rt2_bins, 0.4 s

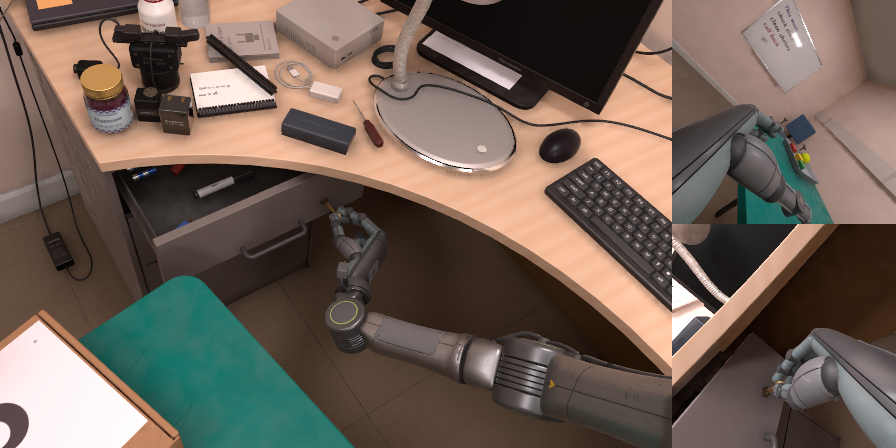R 563 -798 597, 67 -72 -17, -73 -68 0, 0, tips 18 47 148, 28 63 149, 7 63 149, -12 51 66, -27 50 60. L 629 331 816, 84 -55 5, -54 -84 -6, 114, tips 18 13 147, 25 -124 148, 5 -124 149, -15 -125 145, -33 -123 122. Camera 490 -29 1622, 6 -59 -80, -97 -21 8

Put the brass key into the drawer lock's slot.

0 132 125 127 128 128 128 255 128 128 128 128 128 128 128 128 128 128 128 128 128 128 128 128 128 128 128 128 128 0 128 128 128 128 128 128 128 128 128 128 128 128 128 128 128
